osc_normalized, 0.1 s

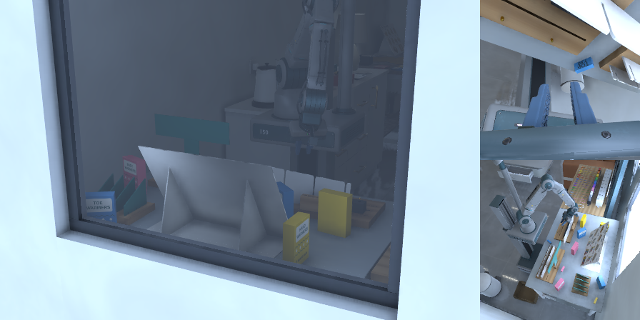R 357 163 965, -46 -34 -82, 59 -81 0, 24. Base. Camera 2128 885 1507, -84 -45 -29, -47 88 -1

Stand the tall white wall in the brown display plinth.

[-0.029, -0.131, -0.001, 0.034, -0.061, -0.222, 0.56, 0.000, 0.000, 0.000]
